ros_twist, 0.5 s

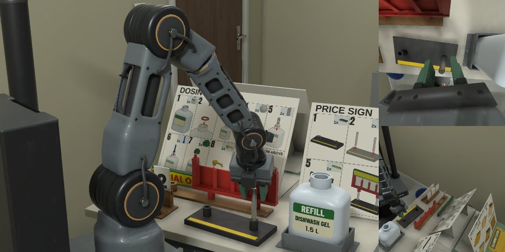R 438 33 118, 32 21 -92, 54 -84 0, 36. Camera -455 -869 663, 59 76 -29, 79 -62 -2

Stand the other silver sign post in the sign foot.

twist: {linear: {x: -0.003, y: 0.043, z: 0.090}, angular: {x: 0.00, y: 0.00, z: 0.06}}
gripper: {position: 0.036}
